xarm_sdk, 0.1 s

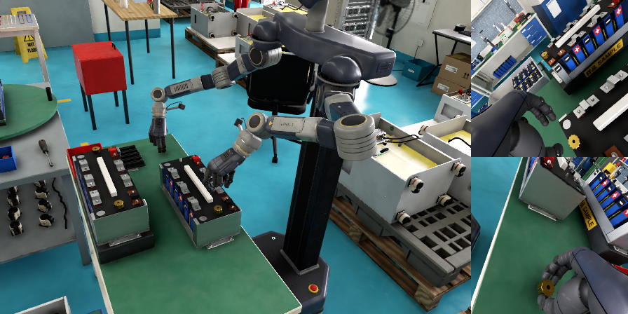R 449 -420 28, 0 0 -100, 40 92 -1, 20, tips 16 31 124, 24 66 125, 6 66 125, -10 40 62, -21 39 56. L 447 167 230, 3 0 -100, -100 9 -3, 35, tips 15 -22 124, 24 -72 125, 6 -72 125, -10 -41 65, -22 -39 59. Base. Camera 869 1010 962, -41 -73 -55, -89 46 6
right.set_servo_cartesian([449.3, -420.0, 27.8, -179.7, -0.1, 156.4])
right.set_gripper_position(177)
right.move_thumb(15.8, 30.9, 124.2)
right.move_index(24.1, 66.1, 125.0)
right.move_middle(6.0, 65.8, 125.4)
right.move_ring(-9.7, 40.0, 61.7)
right.move_little(-20.6, 39.4, 55.6)
left.set_servo_cartesian([447.3, 167.2, 229.8, -178.4, 0.3, -95.4])
left.set_gripper_position(310)
left.move_thumb(14.6, -22.0, 124.0)
left.move_index(23.9, -71.9, 125.1)
left.move_middle(5.8, -72.2, 125.4)
left.move_ring(-9.6, -40.7, 65.5)
left.move_little(-21.7, -39.3, 59.2)
base.move(0.0, 0.0, 0.0)

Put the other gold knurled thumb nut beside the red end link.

right.set_servo_cartesian([448.9, -420.7, 52.9, -179.7, -0.1, 156.3])
right.set_gripper_position(40)
right.move_thumb(15.8, 49.9, 118.2)
right.move_index(22.8, 57.9, 122.6)
right.move_middle(5.7, 54.8, 121.4)
right.move_ring(-9.7, 40.0, 58.7)
right.move_little(-20.6, 39.4, 53.6)
left.set_servo_cartesian([447.0, 167.3, 229.9, -178.4, 0.3, -95.4])
left.set_gripper_position(312)
left.move_thumb(14.8, -21.9, 124.0)
left.move_index(23.9, -72.1, 125.2)
left.move_middle(5.8, -72.3, 125.4)
left.move_ring(-9.6, -40.7, 65.6)
left.move_little(-21.4, -39.5, 59.2)
base.move(0.0, 0.1, 0.0)
